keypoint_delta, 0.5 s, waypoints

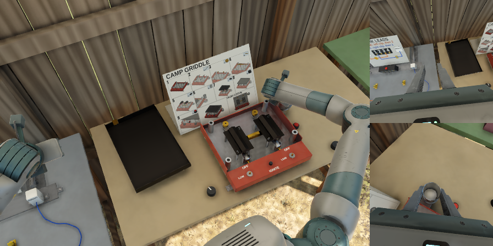R 401 1160 924, 42 81 40, 69 0 -72, 51. L -422 752 437, -23 82 53, 92 0 40, 38. Base. Camera 1239, -4 82 58, 100 5 0

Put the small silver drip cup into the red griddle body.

R500509500502499497496499503 L500500500 B500500500
